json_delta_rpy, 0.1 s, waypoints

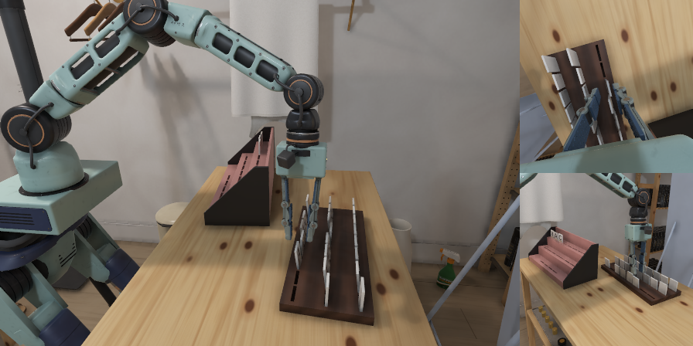R 628 -52 106, -1 -14 -99, -100 6 0, 31. Base. Camera 647 -647 482, -15 91 -38, 99 15 -3

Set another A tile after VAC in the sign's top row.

{"arm": {"position": {"x": 0.8, "y": -0.4, "z": -10.5}, "rotation": {"roll": 0.1, "pitch": -0.7, "yaw": -0.7}}, "base": {"forward": 0.3, "left": 0.0, "turn_left": 0.0}}
